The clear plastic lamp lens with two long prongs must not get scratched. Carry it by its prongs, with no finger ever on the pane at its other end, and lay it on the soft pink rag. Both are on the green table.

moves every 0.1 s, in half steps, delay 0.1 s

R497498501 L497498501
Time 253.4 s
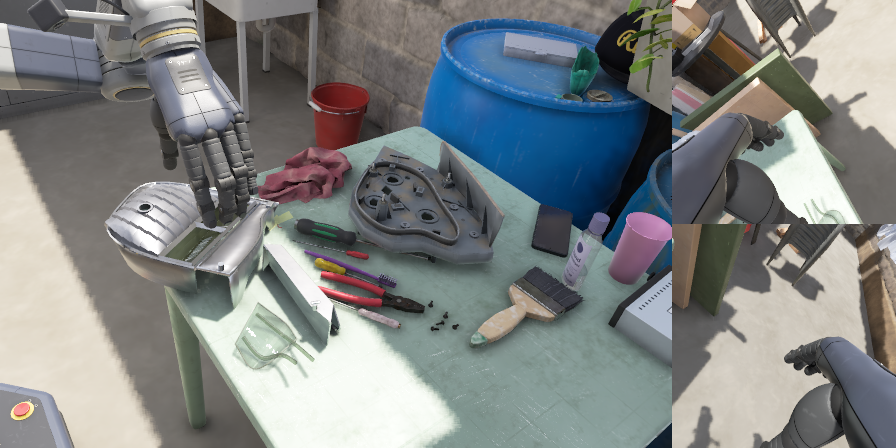C538 R391614314500600500558500418096t515488623i521606624m504606625r487607622l472604602e335616374 L466590374500600500442500582096t515512623i521394624m504394625r487393622l472396602e427590448

hold
Li501500500r500511501l500502501
Li502500500m501500500r500542494l502524507
Li502500500m502500500r502563467l506554496
Lr503551448l507561468
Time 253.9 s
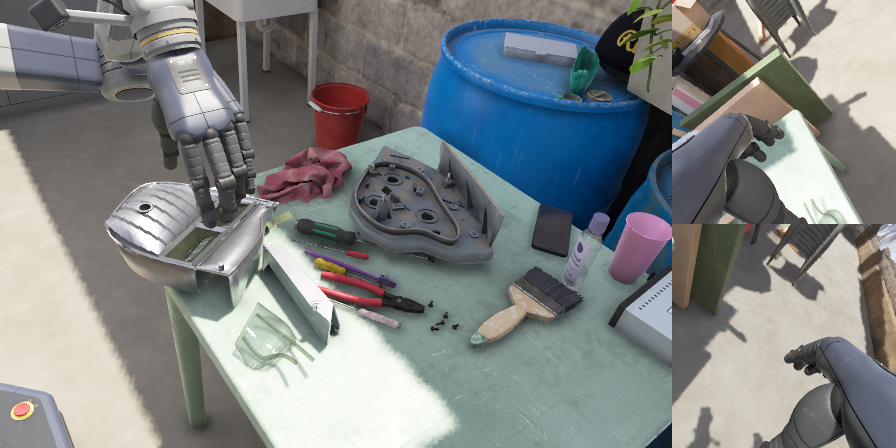C538 R391614314500600500558500418096t515488623i521606624m504606625r487607622l472604602e336616374 L466590374500600500442500582096t515512623i523395624m505394625r488438613l474424609e427589448

Lr502523457l505538455
Ll501510466
Ll500499484
Lt500499500i501502501m500501500r500499495
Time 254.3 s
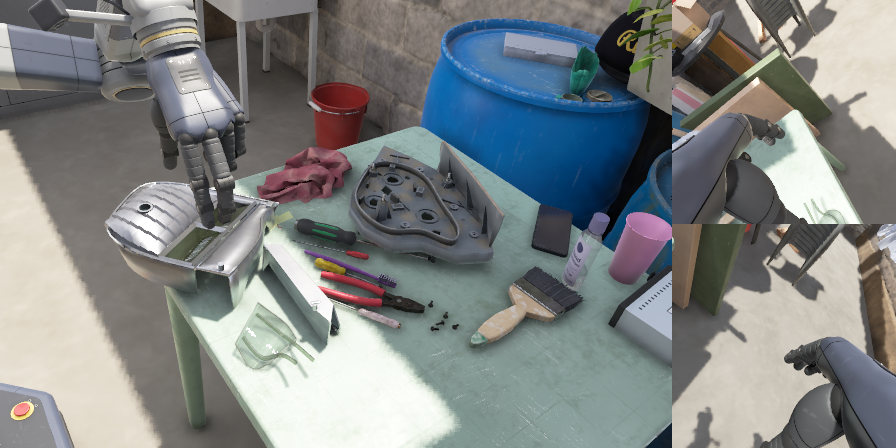C538 R391614314500600500558500418096t515488623i521606624m504606625r487607622l472604602e335616374 L466590374500600500442500582096t515512623i523394624m506394625r490461571l478461564e427589448

L500504500503502499500t500491501i501512501m500509500l501500496
L505510498505506498500t500489501i500514501m500512500
L508522494508510494500t500486501i500512500m500512500
L511536493514514490500t500488500i500510499m500512500
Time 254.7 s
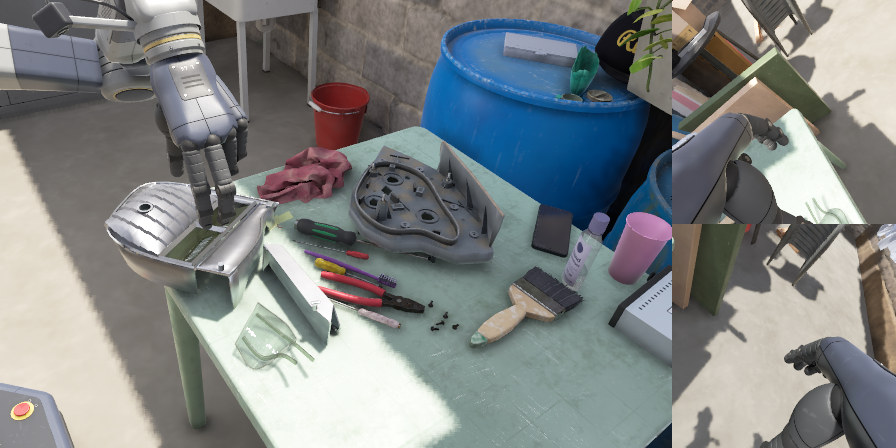C538 R391614314500600500558500418096t515488623i521606624m504606625r487607622l472604602e336616374 L467592373501600503445498583082t515503624i524408626m506404625r490460566l479461559e428590447

L511544493519520490500t500487500i500511500m500512500
L509550493521524488500t500487500i500512500m500512500
L506552494522524487500t500487500i500512500m500512500
L503550492522524485500t500490500i500512500m500512500e501502496
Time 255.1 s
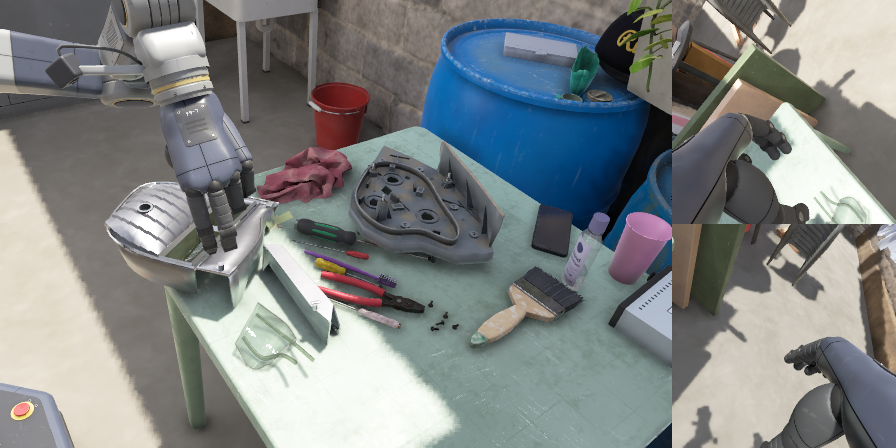C538 R391614314500600500558500418096t515488623i521606624m504606625r487607622l472604602e335616374 L470602372510598516458490590052t515487624i524421625m506418625r490460566l479461559e428592445

L503548492524524485500t500491500i500512500m500512500
L502548494524524487500t500491500i500507500m500512500
L500548494522526487500t500490500i500505500m500505500
L499546496522526487500t500497500i500503500m500505500
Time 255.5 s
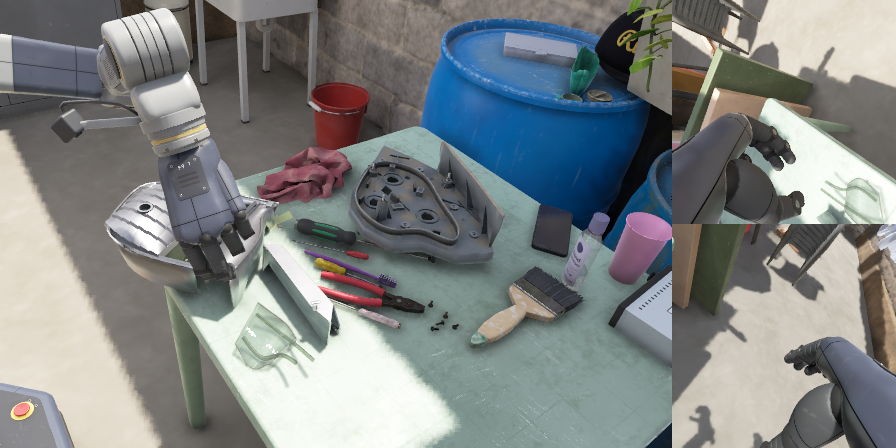C538 R391614314500600500558500418096t515488623i521606624m504606625r487607622l472604602e336616374 L472613371525592530473477593026t515475625i524434625m506434626r490460566l479461559e429593444

L499546496522524487500t500496500
L499546496524524487500t500493498i499505499m500505498r500500499
L499544497524526487500t500498500i500501500m501501500r501500500e503496497
L499544497522526487500r501500500
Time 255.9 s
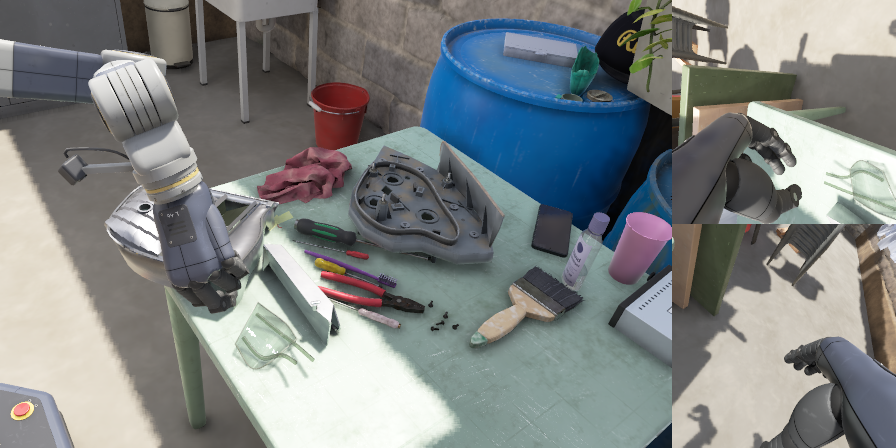C538 R391614314500600500558500418096t515488623i521606624m504606625r487607622l472604602e336616374 L473625371542581540490460591014t515467624i523438625m506438624r490460566l479461559e429594443

L501546498522524485500r500500501
L499548497524524487500m500499500r499500500
L498548499524524487500
L500548500522526487500
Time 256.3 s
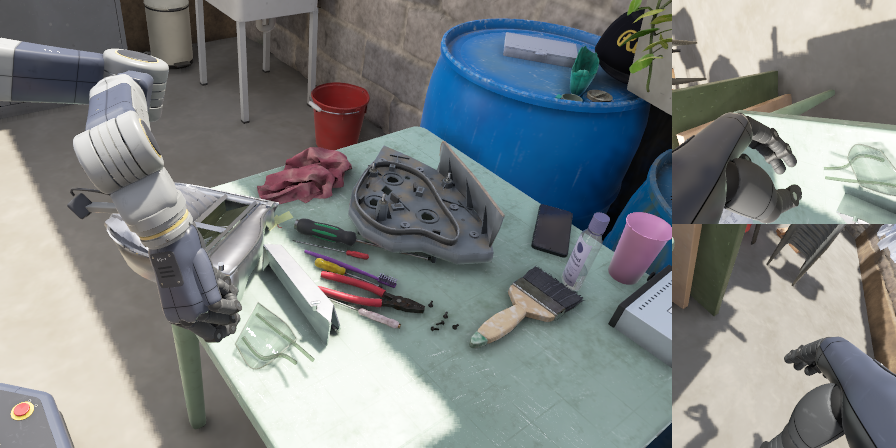C538 R391614314500600500558500418096t515488623i521606624m504606625r487607622l472604602e336616374 L474634370556570544501446584018t515470624i524437625m507437625r490460566l479461559e430595442

L500548500522526487500
L502550501522524487500
L504552501524524487500
L504554501524526487500e505500493
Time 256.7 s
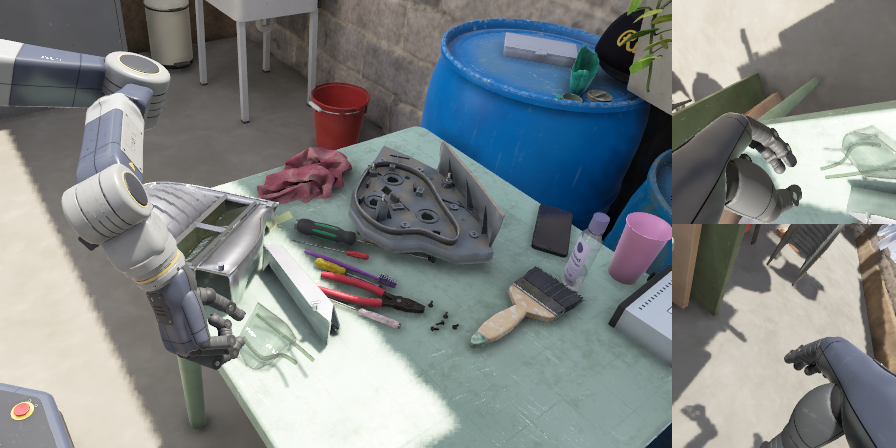C538 R391614314500600500558500418096t515488623i521606624m504606625r487607622l472604602e336616374 L476646370572554543510430571018t515470625i524437625m507436625r490460566l479461559e430597440

L505554504522524487500
L507554505519522488500
L507554505516518491500
L509550505511514493500
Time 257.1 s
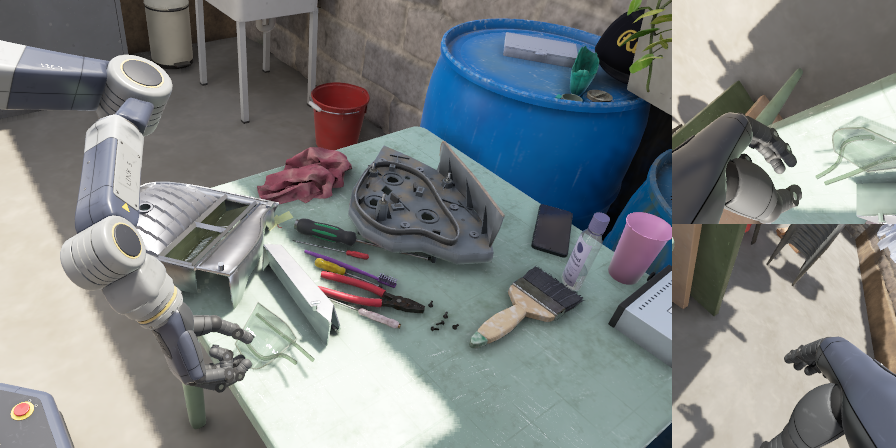C538 R391614314500600500558500418096t515488623i521606624m504606625r487607622l472604602e335616374 L478658371583541537514419557018t515470625i524437625m507436625r490460566l479461559e430598438

L506540506506508496500
L504528506
L503516503
hold
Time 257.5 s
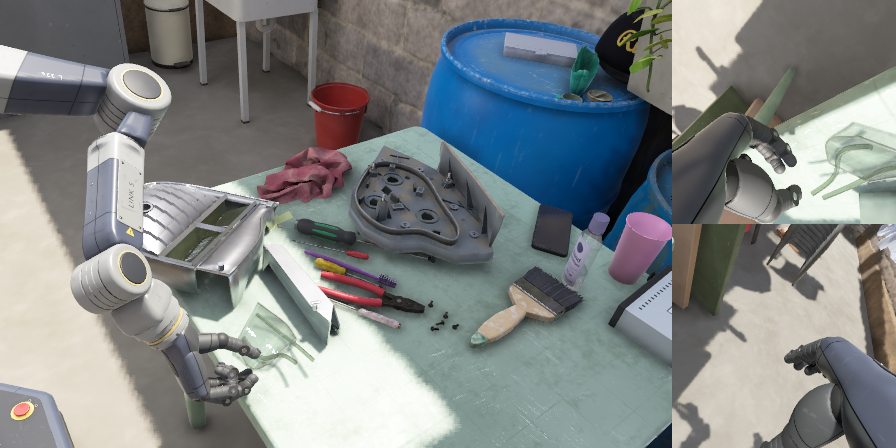C538 R391614314500600500558500418096t515488623i521606624m504606625r487607622l472604602e335616374 L480665372585539535515417555018t515470625i524437625m507436625r490460566l479461559e429601438

hold
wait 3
L496494501
hold
hold
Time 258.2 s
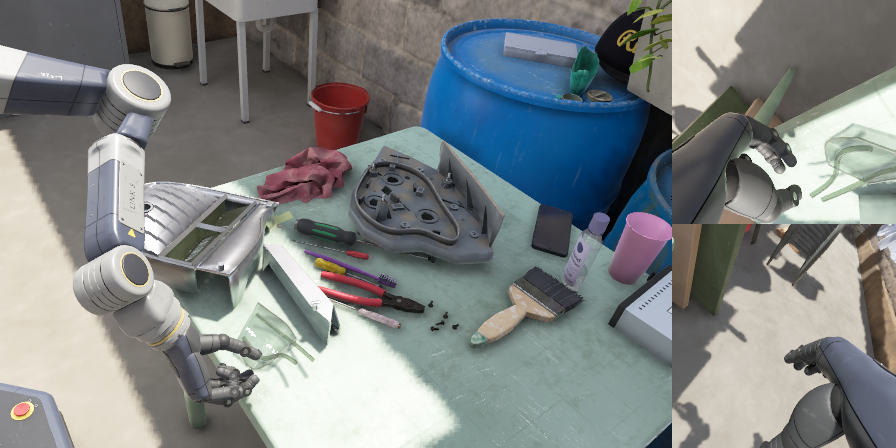C538 R391614314500600500558500418096t515488623i521606624m504606625r487607622l472604602e335616374 L480665372585539535515418555018t515470625i524437625m507436625r490460566l479461559e429601438

hold
L502500505
L509504512
L517506517
